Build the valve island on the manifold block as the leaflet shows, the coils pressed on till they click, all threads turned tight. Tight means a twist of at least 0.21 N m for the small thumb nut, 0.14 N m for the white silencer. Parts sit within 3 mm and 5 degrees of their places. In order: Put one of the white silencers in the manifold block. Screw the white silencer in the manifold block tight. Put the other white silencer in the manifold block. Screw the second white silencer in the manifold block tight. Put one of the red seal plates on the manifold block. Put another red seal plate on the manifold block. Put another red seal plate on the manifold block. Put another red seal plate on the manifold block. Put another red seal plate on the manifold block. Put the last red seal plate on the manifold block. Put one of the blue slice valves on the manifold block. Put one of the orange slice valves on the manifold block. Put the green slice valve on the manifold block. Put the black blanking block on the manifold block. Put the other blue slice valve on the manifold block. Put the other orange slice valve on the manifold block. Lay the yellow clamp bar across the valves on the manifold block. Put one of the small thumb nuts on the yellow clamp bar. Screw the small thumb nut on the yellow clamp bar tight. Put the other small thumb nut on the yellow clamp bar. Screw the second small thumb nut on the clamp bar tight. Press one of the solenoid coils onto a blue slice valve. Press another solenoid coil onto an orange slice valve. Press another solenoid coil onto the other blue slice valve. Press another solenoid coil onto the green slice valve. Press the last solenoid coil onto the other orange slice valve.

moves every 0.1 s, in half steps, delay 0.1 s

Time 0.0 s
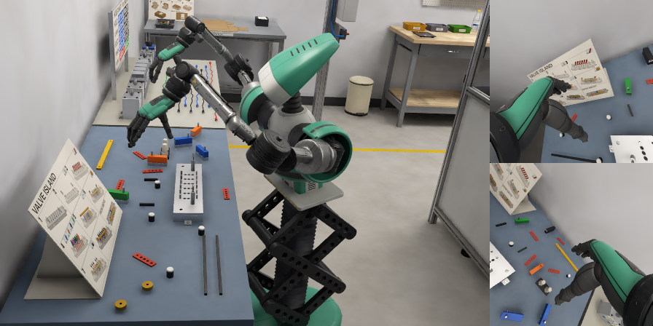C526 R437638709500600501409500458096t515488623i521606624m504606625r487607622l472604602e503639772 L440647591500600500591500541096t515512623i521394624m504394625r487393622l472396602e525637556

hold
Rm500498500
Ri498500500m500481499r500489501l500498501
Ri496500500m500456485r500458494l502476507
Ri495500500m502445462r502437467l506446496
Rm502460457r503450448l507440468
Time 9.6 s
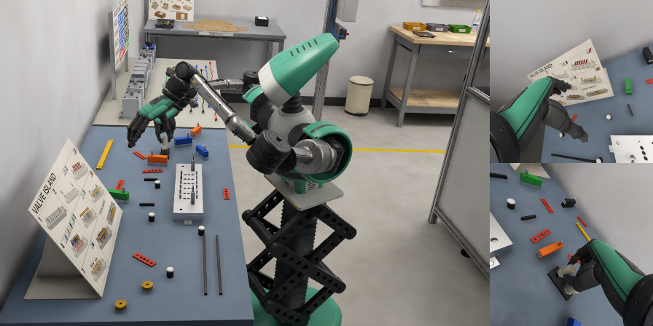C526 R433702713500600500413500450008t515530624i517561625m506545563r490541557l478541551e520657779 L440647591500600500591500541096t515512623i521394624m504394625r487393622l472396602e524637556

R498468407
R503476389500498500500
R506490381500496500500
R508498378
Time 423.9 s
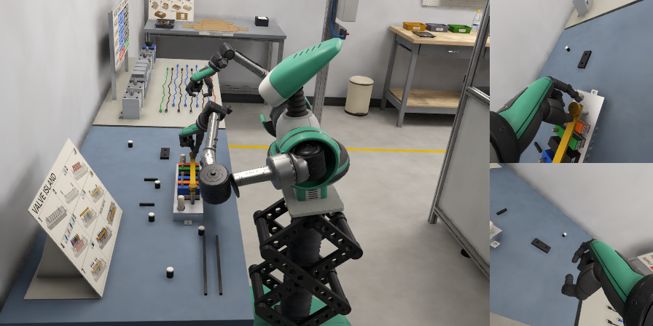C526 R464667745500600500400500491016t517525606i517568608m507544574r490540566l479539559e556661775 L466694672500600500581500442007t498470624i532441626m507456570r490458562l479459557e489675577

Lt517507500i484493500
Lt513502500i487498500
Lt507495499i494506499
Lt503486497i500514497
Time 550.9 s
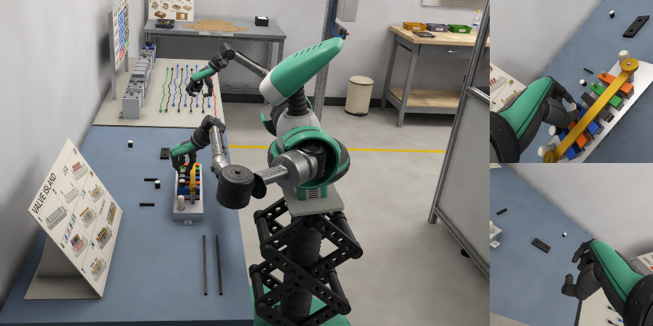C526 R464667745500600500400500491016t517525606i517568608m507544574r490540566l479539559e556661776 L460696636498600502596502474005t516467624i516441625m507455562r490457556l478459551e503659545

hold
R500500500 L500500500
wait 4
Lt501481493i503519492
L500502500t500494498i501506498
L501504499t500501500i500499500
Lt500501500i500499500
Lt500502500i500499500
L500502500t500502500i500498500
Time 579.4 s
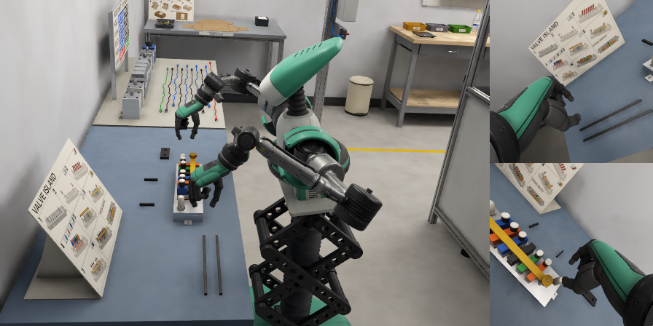C526 R458678675498600499407497462018t515523624i515570626m506543572r490540564l478540558e509651763 L483667536500600500600500508018t515476624i515430626m506457574r490460566l479461559e582657522

R506440589503510497500m500500502r500500502
R505446580501510499500 L500500500
R505452569501508499500l501499501
R504464552501506499500
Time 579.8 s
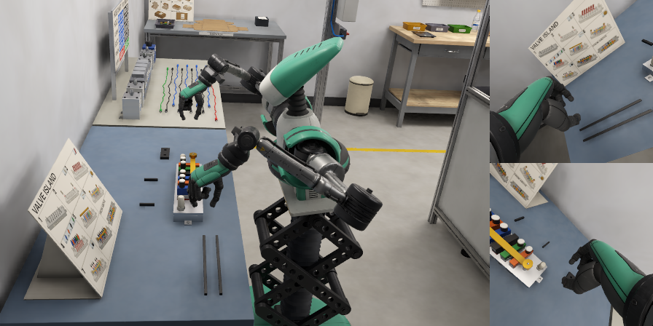C526 R459666693499600499405499469019t515523624i515570626m506543574r490540566l478540559e521651769 L483667536500600500600500508018t515476624i515430626m506457574r490460566l479461559e582657522

R502476537501504499500
R501486520
R500494508
R500498503
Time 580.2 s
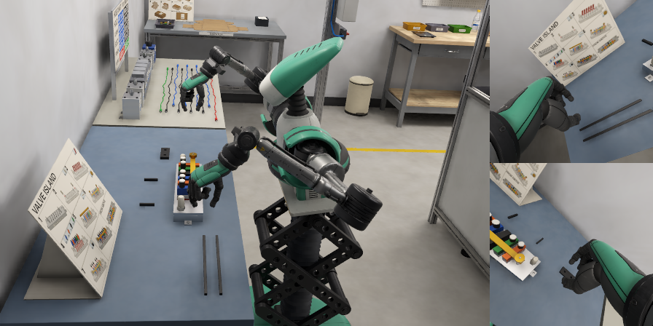C526 R460661700500600500404500471019t515523624i515570626m506543574r490540566l479539560e526651771 L483667536500600500600500508018t515476624i515430626m506457574r490460566l479461559e582657522

hold
R500500500500502500500
hold
hold
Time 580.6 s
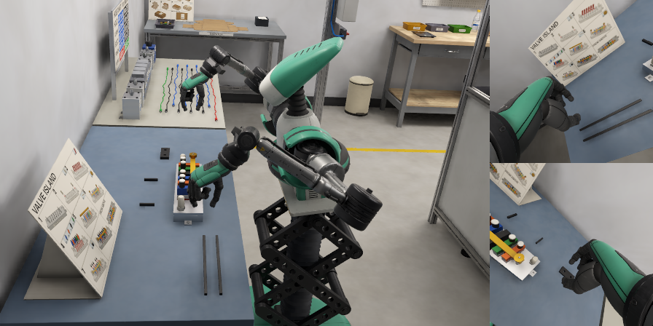C526 R460661700500600500404500472019t515523624i515570626m506543574r490540566l479539560e526651771 L483667536500600500600500508018t515476624i515430626m506457574r490460566l479461559e582657522

hold
hold
hold
hold
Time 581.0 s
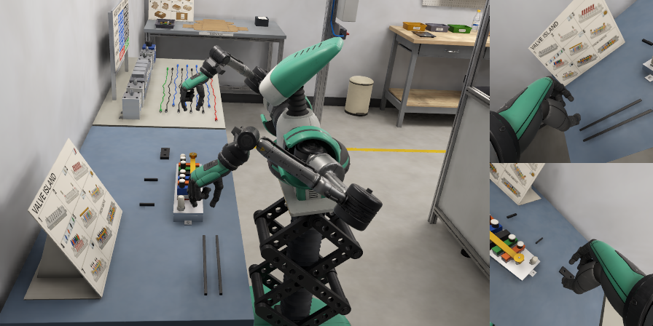C526 R460662700500600500404500472019t515523624i515570626m506543574r490540566l479539560e526651771 L483667536500600500600500508018t515476624i515430626m506457574r490460566l479461559e582657522

hold
hold
hold
hold
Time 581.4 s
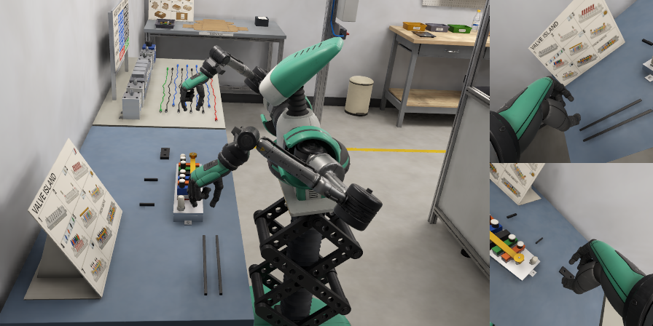C526 R460662700500600500404500472019t515523624i515570626m506543574r490540566l479539560e526651771 L483667536500600500600500508018t515476624i515430626m506457574r490460566l479461559e582657522

done
